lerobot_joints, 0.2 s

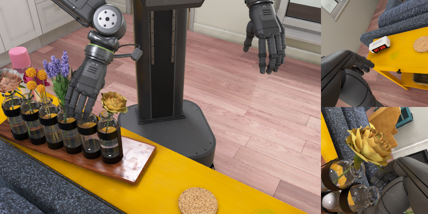R joints 120 46 -137 110 -123 71 -94, 546 -308 154, -7 -30 -95, 94 -35 4, 45, tips 13 9 104, 18 67 105, 3 67 105, -10 68 102, -23 69 92. L joints 117 32 -111 105 74 -67 78, 556 82 250, 0 0 -100, -100 0 0, 81, tips 13 10 103, 18 -89 104, 3 -90 105, -11 -90 102, -24 -88 86. Torso joints 582. Camera 1136 -262 608, -77 16 -62, 21 98 0
{"right_j1.pos": 120.4, "right_j2.pos": 46.2, "right_j3.pos": -137.1, "right_j4.pos": 109.6, "right_j5.pos": -122.6, "right_j6.pos": 71.0, "right_j7.pos": -94.2, "right_grip.pos": 56, "right_thumb_x.pos": 13.2, "right_thumb_y.pos": 9.1, "right_thumb_z.pos": 104.0, "right_index_x.pos": 17.6, "right_index_y.pos": 67.1, "right_index_z.pos": 105.2, "right_middle_x.pos": 3.4, "right_middle_y.pos": 66.7, "right_middle_z.pos": 104.8, "right_ring_x.pos": -10.5, "right_ring_y.pos": 67.5, "right_ring_z.pos": 102.3, "right_little_x.pos": -23.3, "right_little_y.pos": 69.3, "right_little_z.pos": 91.5, "left_j1.pos": 117.1, "left_j2.pos": 31.6, "left_j3.pos": -111.4, "left_j4.pos": 105.1, "left_j5.pos": 73.8, "left_j6.pos": -67.1, "left_j7.pos": 78.4, "left_grip.pos": 100, "left_thumb_x.pos": 12.6, "left_thumb_y.pos": 10.3, "left_thumb_z.pos": 103.3, "left_index_x.pos": 17.7, "left_index_y.pos": -89.0, "left_index_z.pos": 104.3, "left_middle_x.pos": 3.3, "left_middle_y.pos": -89.5, "left_middle_z.pos": 105.2, "left_ring_x.pos": -10.5, "left_ring_y.pos": -90.1, "left_ring_z.pos": 102.1, "left_little_x.pos": -23.6, "left_little_y.pos": -87.9, "left_little_z.pos": 85.7, "t1.pos": 582.3}

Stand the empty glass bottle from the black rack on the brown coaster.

{"right_j1.pos": 120.7, "right_j2.pos": 46.7, "right_j3.pos": -137.1, "right_j4.pos": 110.1, "right_j5.pos": -123.1, "right_j6.pos": 70.9, "right_j7.pos": -93.9, "right_grip.pos": 64, "right_thumb_x.pos": 12.2, "right_thumb_y.pos": 7.1, "right_thumb_z.pos": 104.0, "right_index_x.pos": 17.7, "right_index_y.pos": 73.1, "right_index_z.pos": 105.2, "right_middle_x.pos": 3.4, "right_middle_y.pos": 72.7, "right_middle_z.pos": 104.8, "right_ring_x.pos": -10.4, "right_ring_y.pos": 73.5, "right_ring_z.pos": 102.3, "right_little_x.pos": -23.3, "right_little_y.pos": 74.3, "right_little_z.pos": 91.6, "left_j1.pos": 117.1, "left_j2.pos": 31.5, "left_j3.pos": -111.3, "left_j4.pos": 105.0, "left_j5.pos": 73.8, "left_j6.pos": -67.2, "left_j7.pos": 78.4, "left_grip.pos": 100, "left_thumb_x.pos": 12.6, "left_thumb_y.pos": 10.3, "left_thumb_z.pos": 103.3, "left_index_x.pos": 17.7, "left_index_y.pos": -89.0, "left_index_z.pos": 104.3, "left_middle_x.pos": 3.3, "left_middle_y.pos": -89.5, "left_middle_z.pos": 105.2, "left_ring_x.pos": -10.5, "left_ring_y.pos": -90.1, "left_ring_z.pos": 102.1, "left_little_x.pos": -23.6, "left_little_y.pos": -87.9, "left_little_z.pos": 85.7, "t1.pos": 582.1}
